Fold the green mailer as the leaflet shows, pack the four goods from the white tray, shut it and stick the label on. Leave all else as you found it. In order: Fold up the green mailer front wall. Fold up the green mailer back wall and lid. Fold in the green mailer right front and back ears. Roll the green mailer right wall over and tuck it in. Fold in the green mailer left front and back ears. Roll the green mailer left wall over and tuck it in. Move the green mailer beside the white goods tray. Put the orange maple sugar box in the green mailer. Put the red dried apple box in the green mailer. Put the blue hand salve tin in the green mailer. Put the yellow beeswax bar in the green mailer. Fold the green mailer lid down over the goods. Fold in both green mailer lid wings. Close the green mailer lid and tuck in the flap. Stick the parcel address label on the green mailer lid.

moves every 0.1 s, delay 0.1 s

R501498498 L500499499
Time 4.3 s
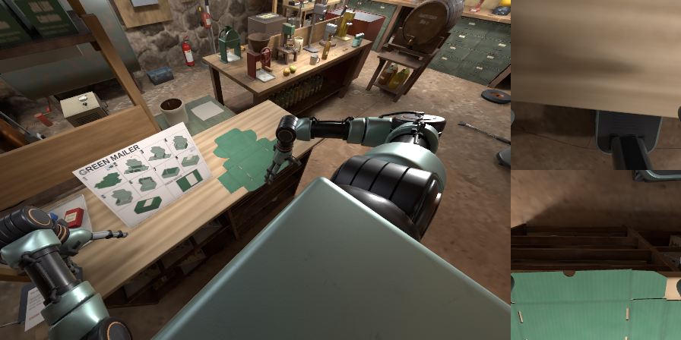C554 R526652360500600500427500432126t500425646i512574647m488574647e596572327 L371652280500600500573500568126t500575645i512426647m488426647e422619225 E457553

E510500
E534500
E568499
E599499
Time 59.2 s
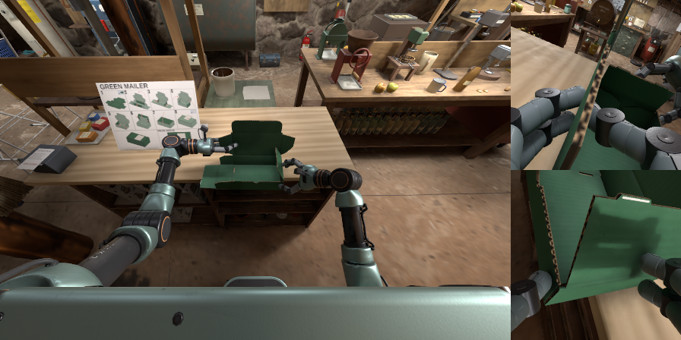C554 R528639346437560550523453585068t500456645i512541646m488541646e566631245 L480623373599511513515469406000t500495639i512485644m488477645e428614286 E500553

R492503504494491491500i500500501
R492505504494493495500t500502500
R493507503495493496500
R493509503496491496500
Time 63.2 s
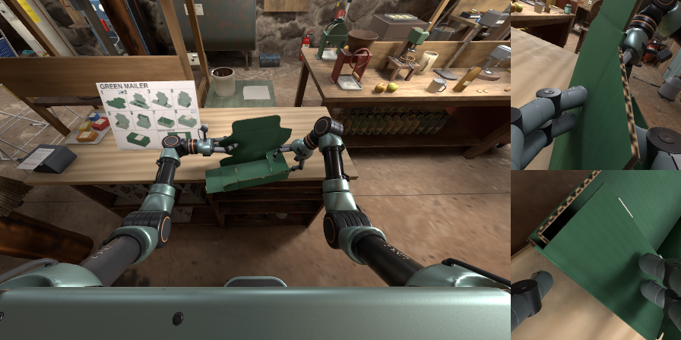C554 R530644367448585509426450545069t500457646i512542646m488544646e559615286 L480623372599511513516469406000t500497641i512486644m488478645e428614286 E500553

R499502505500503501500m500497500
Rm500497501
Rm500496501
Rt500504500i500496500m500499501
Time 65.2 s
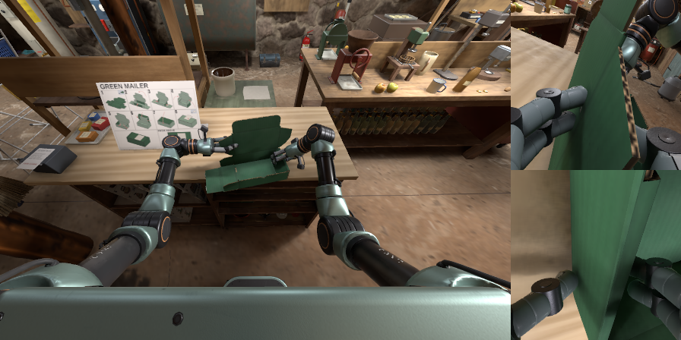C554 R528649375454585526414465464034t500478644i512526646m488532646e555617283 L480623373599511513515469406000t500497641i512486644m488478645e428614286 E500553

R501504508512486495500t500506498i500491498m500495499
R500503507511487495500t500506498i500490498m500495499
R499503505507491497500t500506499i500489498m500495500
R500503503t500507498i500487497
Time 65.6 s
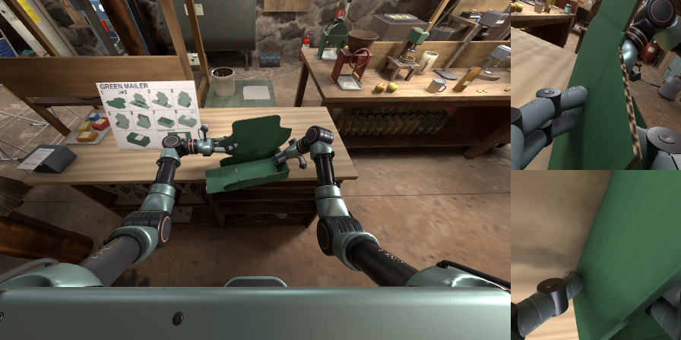C554 R528650377455584531421479442027t500482643i512525646m488527645e555617282 L480623373599511513516469406000t500497641i512486644m488478645e428614287 E500553

Rt500508498i500486497m500497500
Rt500509497i500485497m500497499
Ri500484496m500497499
R499502501t500510496m500497499
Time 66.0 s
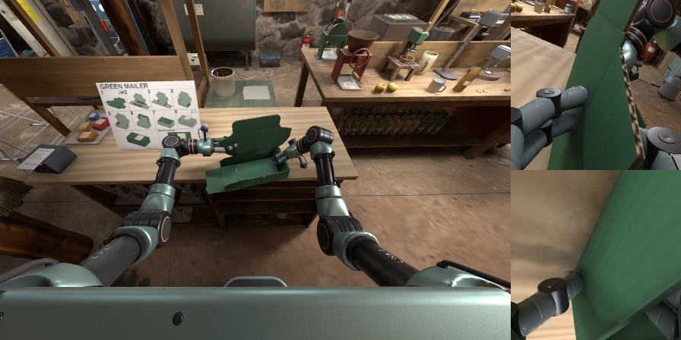C554 R528650378454583531423481439024t500482644i512525646m488522645e555617282 L480623373599511513516469406000t500497641i512486644m488478645e428614286 E500553

R498501501t500511496i500483496
R499500501500499502500t500513495i500481495m500496499
R500499502499499504500t500514495i500481495m500496499
R502498503498499506500t500516494i500480494m500496499
R502497503498498506500
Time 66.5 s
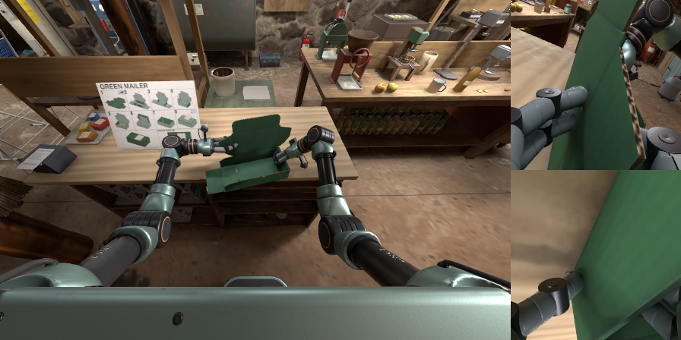C554 R528650378452582530424478439022t500482644i512525647m488518644e556617283 L480623372599511513515469406000t500497641i512486644m488478645e428614286 E500553

R502496503498498507500t500517493i500477493m500496499
R503494502497498507500t500518493i500476492m500495499
R503493501498499507500t500519492i500475491m500494498
R502494501499499505500t500520492i500474491m500492498 L501515496
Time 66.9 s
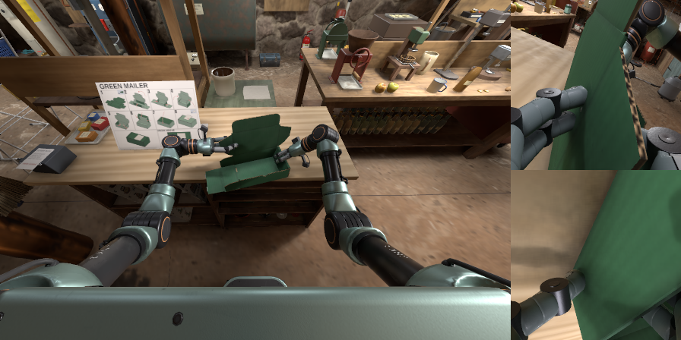C554 R528649378444579526427468439020t500484644i512524648m488517644e560615284 L480623372599511513516469406000t500497641i512486644m488478645e428614286 E500553

R502496500499499503500t500520491i500474490m500491497
Rt500521490i500474490m500490496
Rt500523489
hold
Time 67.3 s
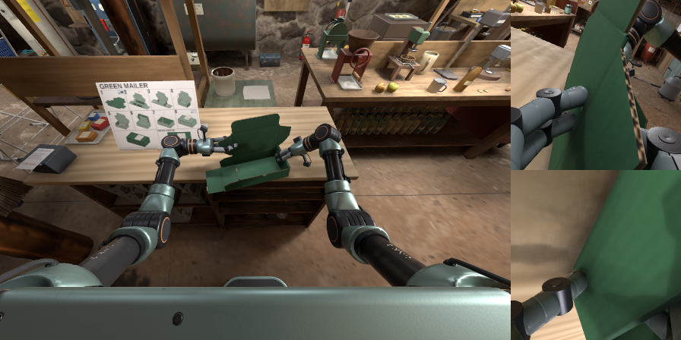C554 R529648378441577525429464440015t500485644i512519647m488515644e561615285 L479623372599511513516469406000t500497641i512486644m488478645e428614285 E500553

Rt500524488i500476490m500490496
Rt500525487i500475489
hold
Rt500526486i500475489m500489496
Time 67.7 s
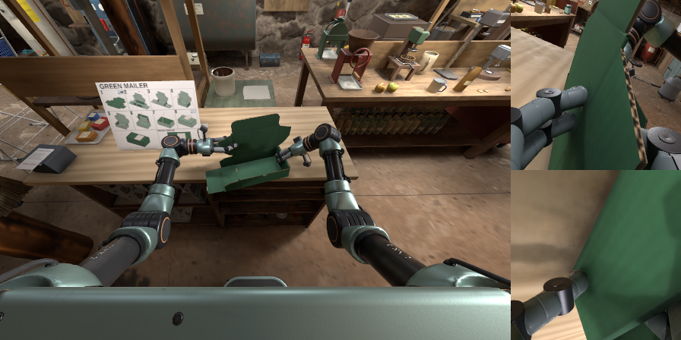C554 R529648378441577525429465440012t500486644i512518647m488514643e561615285 L479623372599511513516469406000t500497641i512486644m488478645e428614285 E500553

hold
Rt500528485i500475489m500488495
R499501500502500497500
R499504499504500492500t500529483i500474488m500487494
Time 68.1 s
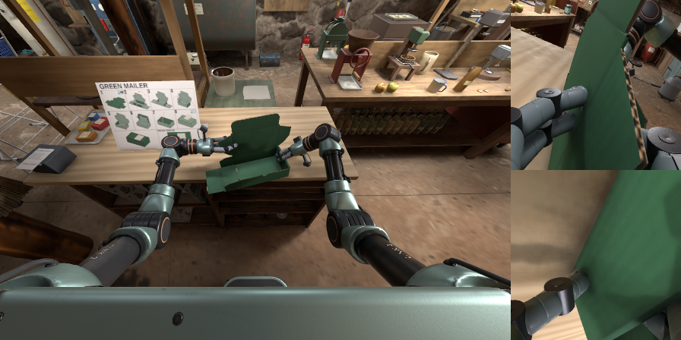C554 R529648378442577525428465440010t500487644i512516646m488513643e561615285 L479623372599511513516469406000t500497641i512486644m488478645e428614285 E500553

R499501499502500496500
R500495500498498505500t500529483i500476489m500488495
R501492501496497511500
R501491501495497512500
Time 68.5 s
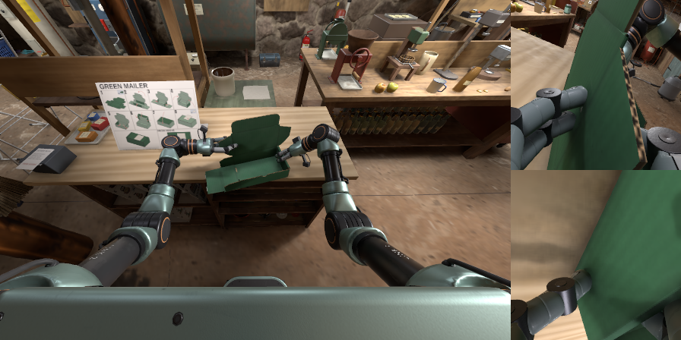C554 R529648379443578526427467440006t500489644i512513646m488511643e560615285 L479623372599511513516469406000t500497641i512486644m488478645e428614285 E500553

R501492500497497509500
R501493499499497506500 L503514497
Rt500530482i500476488m500486493
hold
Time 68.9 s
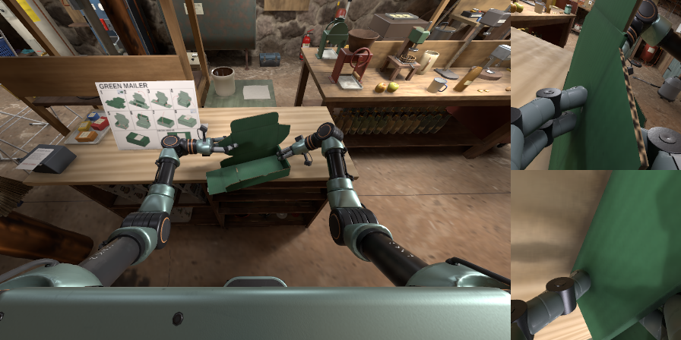C554 R529647379437574523430460441007t500488644i512513646m488511644e563613286 L479623372599511513516469406000t500497641i512486644m488478645e428614285 E500553

hold
R498499498504502500500t500528484i500478490m500488494
R497503497509508497500t500523488i500482493m500492496
R495506497511511496500t500520490i500485494m500494497
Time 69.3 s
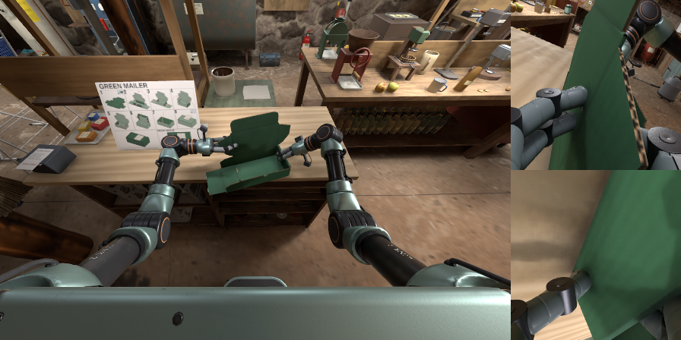C554 R529648379441575529426464443006t500488644i512512645m488511644e562615284 L479623372599511513516469406000t500497641i512486644m488478645e427614285 E500553

R495507498511511496500t500517492i500488495m500496498
R495506499513511499500t500515493i500490496m500498498 L501514498
R495506499514509503500t500514494i500492497m500499499
R496509498515507507500t500513494i500494498
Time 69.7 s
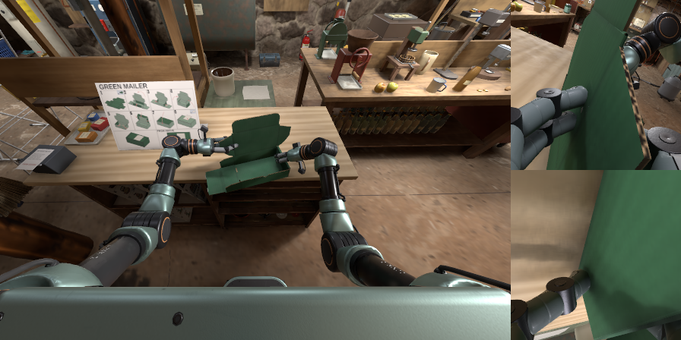C554 R528650379451571551416477451006t500488644i512510645m488512643e557623273 L480623372599511513515469406000t500498641i512486644m488478645e427614286 E500553

R497513497514504508500t500513495m500499500
R497512497508502505500t500512495i500495499m500499500 L499515498
Ri500496499
Ri500494498m500501500
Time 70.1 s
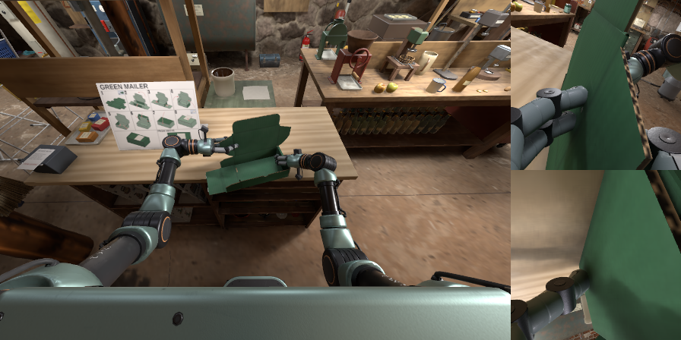C554 R528650380450559564414478454006t500488644i512510645m488512644e557627264 L480624373599511513515469406000t500498641i512486644m488478645e428614287 E500553

Rt500512495
hold
hold
hold
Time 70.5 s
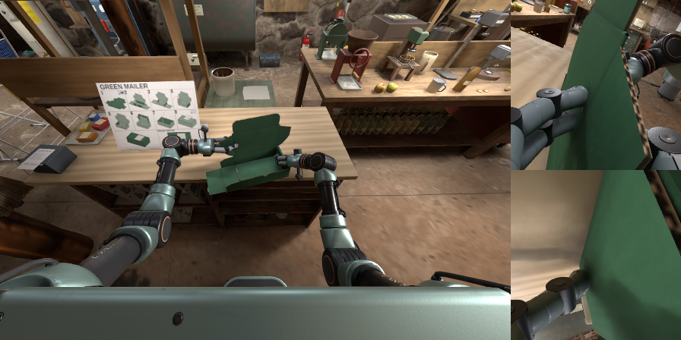C554 R528650380451559564414478454007t500488644i512510645m488513644e556627264 L480623373599511513515469406000t500498641i512486644m488478645e428614287 E500553

R498506499499498500500t500514494i500493497m500499499
R500501499497498498500t500515493i500491496m500498499
R500499497495497497500
R500499493494498497500
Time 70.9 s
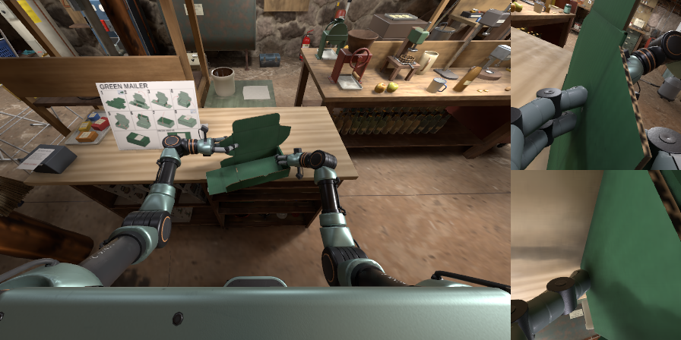C554 R529650379452562562414478454006t500488644i512510645m488513643e556627265 L480623372599511513515469406000t500498641i512486644m488479645e428614286 E500553

R499499488493500496500i500490496
R499499486492501496500
R498499485491502496500
R498500485491503497500
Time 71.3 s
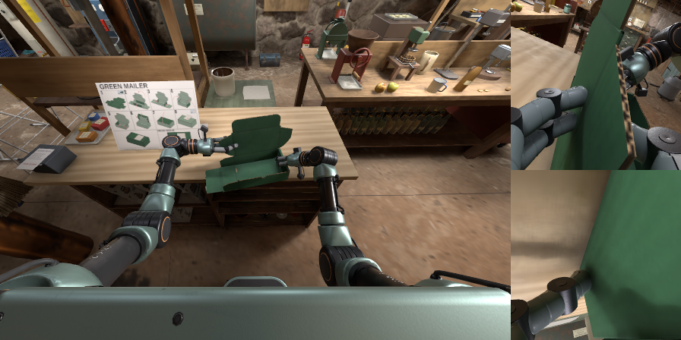C554 R529649375456571555412478457006t500489644i512511646m488513643e555626265 L480623372599511512515469406000t500497641i512486644m488479645e428614286 E500553

R498500485492503497500t500513494i500487494
R498500485492503497500
R497500487493503498500
R497500489493502498500
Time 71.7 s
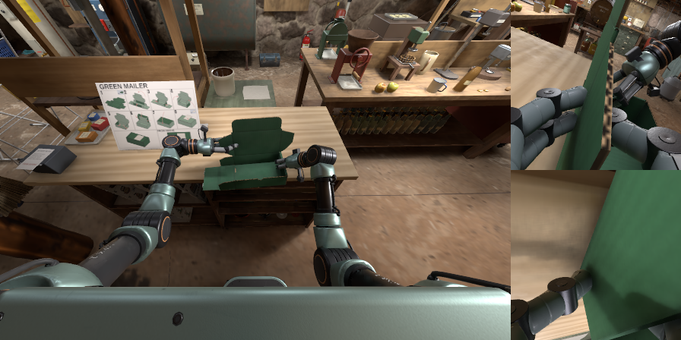C554 R529649369461578549409478464006t500489644i512512646m488513643e551627264 L480623372599511512515469406000t500497640i512486644m488479645e428614286 E500553

R498500492495502499500
R498500494
R498501496499501499500
Rt500512495i500485493
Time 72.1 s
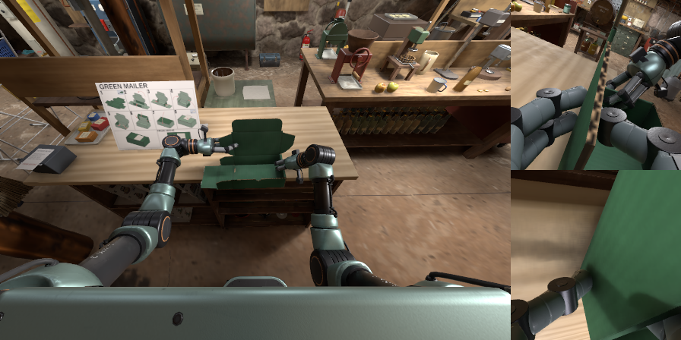C554 R528649366464580547408477468006t500489644i512512647m488513643e548627263 L480623372599511512515469406000t500497640i512486644m488479645e428614286 E500553

hold
hold
R500500499t500506498i500492497m500499500 L499509497t500489494i500508497m500510497
R500499499500500500500t500500499i500499500m500499500 L499504497t500501500i500501500m500501500
Rt500498500i500501500m500502500 L499504497t500502500i500499500m500499500
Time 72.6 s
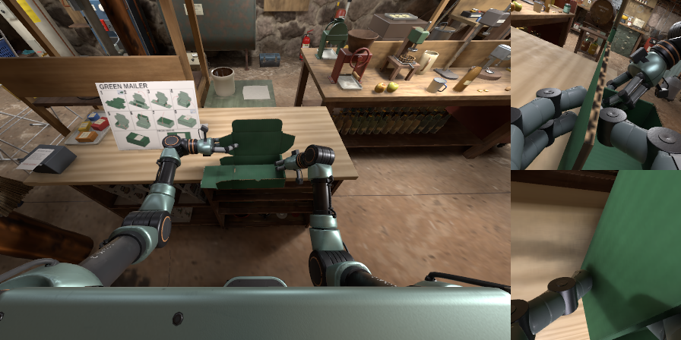C554 R528649365464581547408478468006t500489644i512513647m488513643e548627263 L480623372599511512515468406000t500497640i512486644m488479645e428614286 E500553

R500497499t500497500i500503500m500503500 Lt500503500i500498500m500498500
R500486498t500497500i500504499m500505500 L500501498t500502500i500496500m500497500
R501474498t500494500i500507499m500506501 Lt500514502i500490501m500492500
R501467498t500494501m500505502 Lt500533503i500482501m500483500
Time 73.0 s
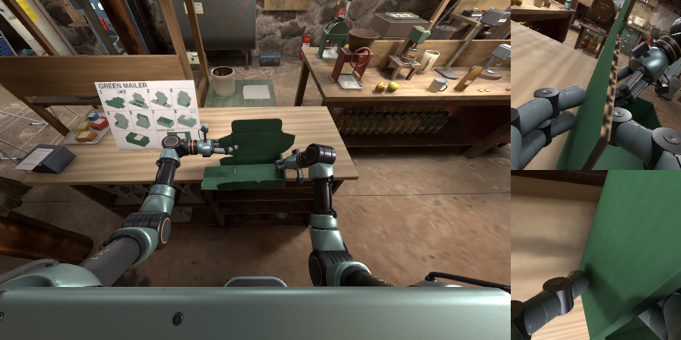C554 R528646365464581547408478469013t500486644i512515647m488515643e548626262 L480624371599512512515466407004t500501641i512484644m488476646e428615284 E500553

R499468499498500500500t500495501i500504500m500503502 L498499499t500535504i500475502m500476501
R492476500493500503500t500497501m500502502 L487498500t500535502i500471501m500472500
R485485500487500506500 L476498501t500530501i500470501m500472500
R480494499484501507500t500498500 L469498501t500529500i500471500m500477500
